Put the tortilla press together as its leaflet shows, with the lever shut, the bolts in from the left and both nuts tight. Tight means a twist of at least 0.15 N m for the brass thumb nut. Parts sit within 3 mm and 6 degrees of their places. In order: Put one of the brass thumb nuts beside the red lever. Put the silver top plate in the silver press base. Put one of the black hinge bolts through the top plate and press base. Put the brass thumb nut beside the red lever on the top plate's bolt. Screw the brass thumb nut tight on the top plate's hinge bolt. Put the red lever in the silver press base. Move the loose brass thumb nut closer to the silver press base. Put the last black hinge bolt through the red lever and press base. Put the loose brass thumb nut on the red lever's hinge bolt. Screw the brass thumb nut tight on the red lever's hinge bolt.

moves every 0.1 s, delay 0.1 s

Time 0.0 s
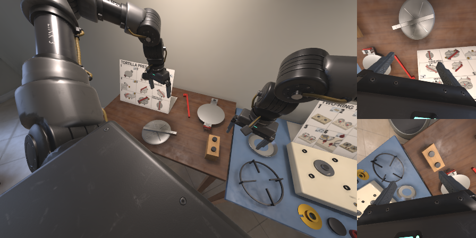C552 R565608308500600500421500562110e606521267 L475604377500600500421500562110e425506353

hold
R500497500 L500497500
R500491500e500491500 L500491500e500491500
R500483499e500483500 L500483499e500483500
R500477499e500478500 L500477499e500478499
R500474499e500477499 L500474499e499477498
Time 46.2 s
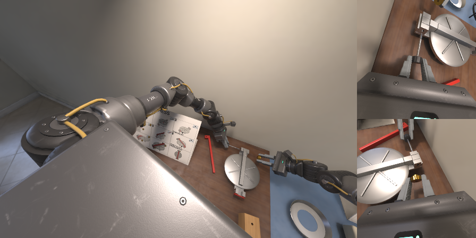C552 R617672314446566552550475583027e637580228 L578677335550577460460479411025e494583352

R499511512508492493500
R496504505503497497500
R496500502
R497500501
hold
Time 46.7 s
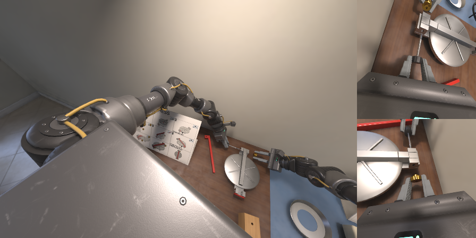C552 R616677319446566553538463585027e631586236 L578677335550577460460479411025e494583352

R499500500
hold
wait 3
L499499500
hold
hold
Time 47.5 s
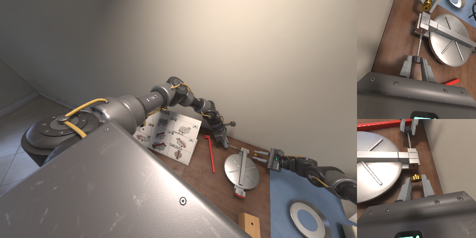C552 R616677319446566553538463585027e631586236 L578677335550577460460479411025e494583352

hold
L501500500500501499500
L503501501499503497500
L504502501498504496500
L504501500498503497500
L505500498
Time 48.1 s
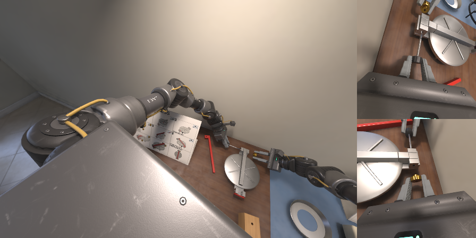C552 R616677319446566553538463585027e631586236 L579677335551574456455479413025e495584351

L505499497
L504499497
L504499497
L504499497
L504499497
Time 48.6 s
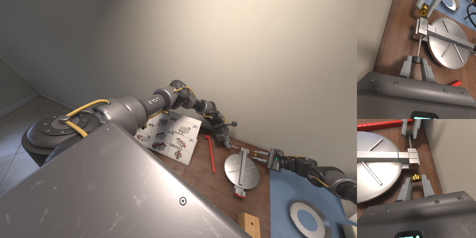C552 R616677319446566553538463585027e631586236 L582677334551574456455479413025e497585350

L505499497
L505499497
L504499497
L504499497
L505500498
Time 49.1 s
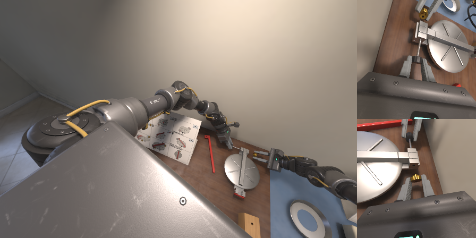C552 R616677319446566553538463585027e631586236 L584677333551574456455479413025e499585348

L505500498500500500500
L504500498
L504500498501499501500
L504500498
L504500498501499501500
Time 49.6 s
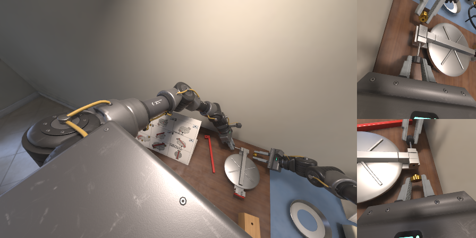C552 R616677319446566553538463585027e631586236 L587677331551575457456479413025e501586346

L505500497
L505500497500499501500
L505500498500499501500
L504500498501499501500
L504500498
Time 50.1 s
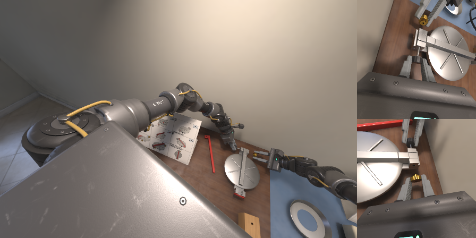C552 R616677319446566553538463585027e631586236 L590677330550575458457479412025e504586345

L505500498
L505500497
L505500497500499500500
L504500498500499501500
L504499498500499501500
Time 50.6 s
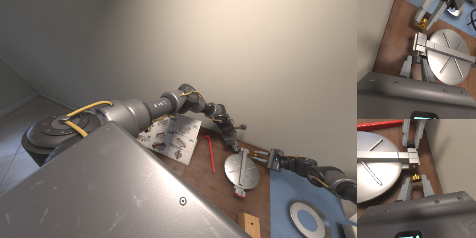C552 R616677319446566553538463585027e631586236 L592676329550576459458480411025e506586343

L504499497501499501500
L505499497
L505499497
L503500498
L501500499
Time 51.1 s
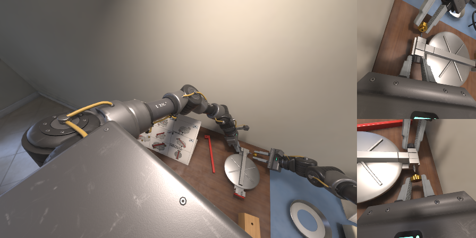C552 R616677319446566553538463585027e631586236 L594676327550577460460480411025e508585341

hold
hold
R499500500
R498500501
R496500502500500501500
R495499502
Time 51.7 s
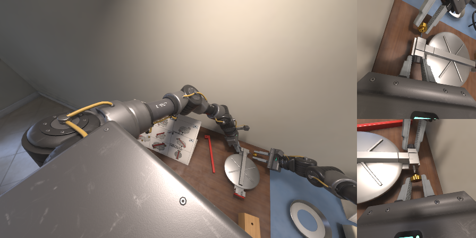C552 R615677319446566553538463585027e631586236 L595676327550577460460480411025e508585341

R495499501
R495500501
R495500502
R495500502
R496500502
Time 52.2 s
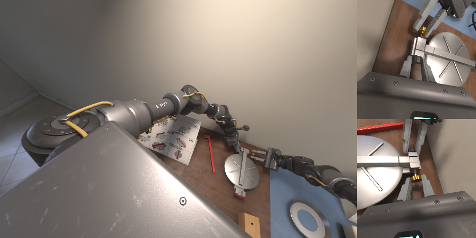C552 R613677320446565553539463585027e630586237 L595676327550577460460480411025e508585341

R496499502
R495499502
R495500502
R496500502
hold
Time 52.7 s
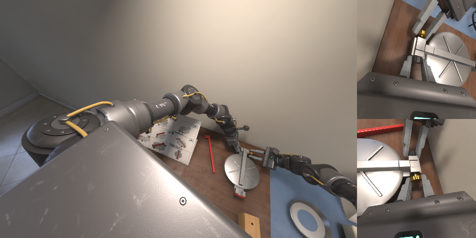C552 R610677321446565553539463585027e630586238 L595676327550577460460480411025e508585341

hold
R498500500495500503500
R498500500488499506500
R498500500482499508500
R498500500479500509515
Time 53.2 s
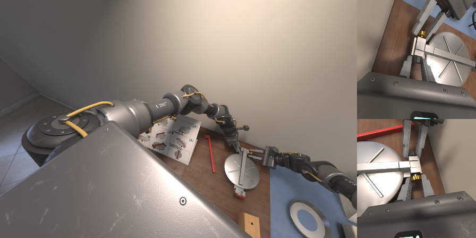C552 R610677322443567547539472588027e628586242 L594676328550577460460480411025e508585342

R498500500484500507503
R498500500492501504500
R499500499497501501500
R501499498499500499500
R503499499498500492500
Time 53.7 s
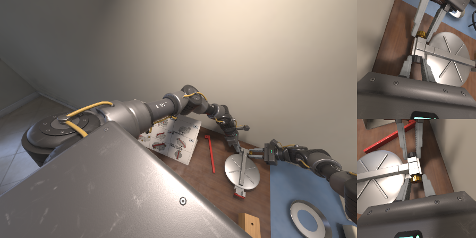C552 R609677321436570532541497591030e620587251 L595676327550577460460480411025e509585341

R503498499496501484500
R502498499494502476500
R502498499493503471500e506463508
R502497498494502473500e500475510
R501497498495502480500
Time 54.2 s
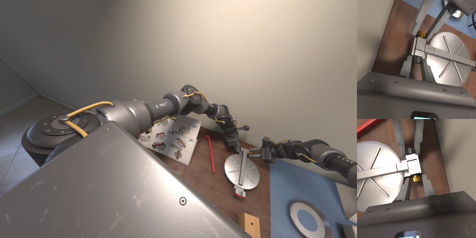C552 R610676321463589527542490590030e625573253 L595676327550577460460480411025e508585341

R499496497497501489500e499493503
R498499495499500496500e502499498
R500517498
R501534502
R502528506
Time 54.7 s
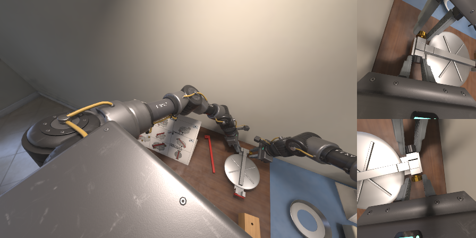C552 R611677320482595524541485590031e624571255 L595676327549577460459480411025e509585341

R503508507
R501481504
R499465498
R497472494
R496492492
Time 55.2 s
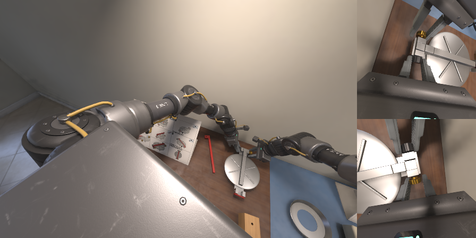C552 R611677321482596523540486590030e622571256 L595676328550577460460480411025e508586341

R497519496
R500535502
R502528505
R503507507
R501481504
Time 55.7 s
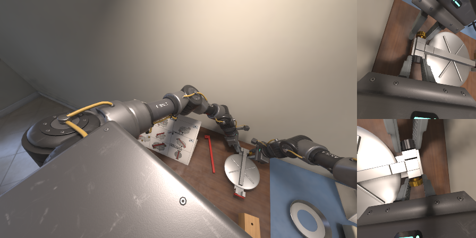C552 R611684321482596523541486590030e620576257 L595676327550577460459480411025e508585341

R499465498
R497472494
R496492492
R498519495
R500535502
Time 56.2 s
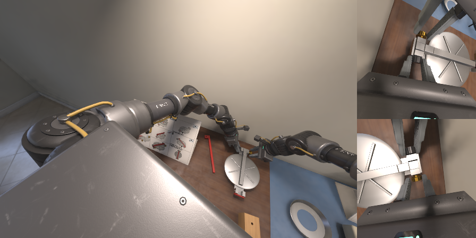C552 R610675320482596523541486590030e624569255 L595676328550577460460480411025e509585341

R501528505
R503507507
R502481504
R499465498
R497472494
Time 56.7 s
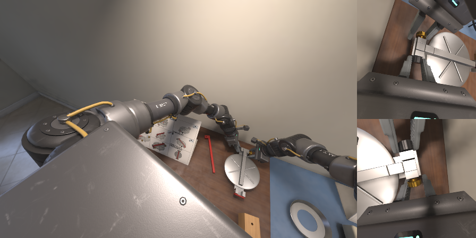C552 R611681322481596523540487590031e620575257 L595676327550577460460480411025e508586341

R496492492
R498519496
R500535501
R501527505
R503506507
